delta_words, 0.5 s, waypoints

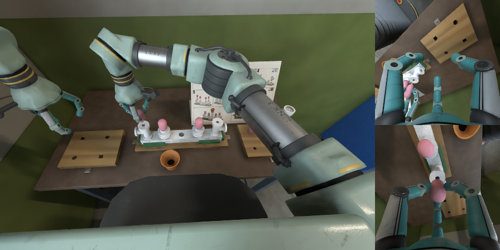R -184 409 359, 1 100 0, -71 0 -70, 30, tips 0 -23 145, 20 11 146, -20 11 146. L -384 356 283, 0 100 0, -100 0 7, 63, tips 0 40 146, 34 -19 146, -34 -20 146. Base. Head -3 53. Camera 610, 0 80 60, 100 0 0

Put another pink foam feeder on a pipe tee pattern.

R left 1 down 6 away 1 tipaway 0 close 15t500502500i498499500m502499500 L right 0 tipaway 0 close 1t500500500i500500500m501500500 B500500500 E500500
